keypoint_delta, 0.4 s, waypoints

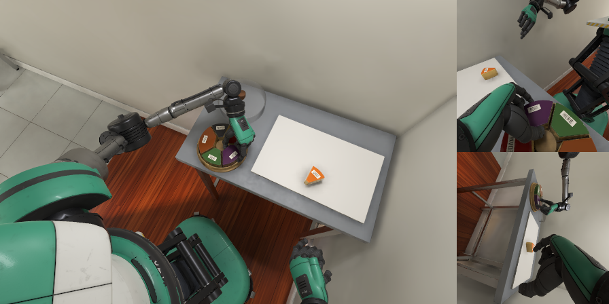R 182 696 -18, 60 70 39, -54 0 84, 51, tips 15 2 124, 15 92 125, 6 43 74, -10 40 66, -21 39 59. L -34 775 313, -35 88 -33, -68 0 73, 35, tips 15 -12 124, 14 -79 125, 6 -45 62, -10 -43 56, -22 -42 51. Base. Camera 819, -6 92 38, 100 6 0

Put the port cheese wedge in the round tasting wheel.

R500500500502500495497500503t500500500i500500500m500500499r500500499l500500500 L500500501496501502504500493t500504500i500496500m500500500r500500500l501501501 B500500500
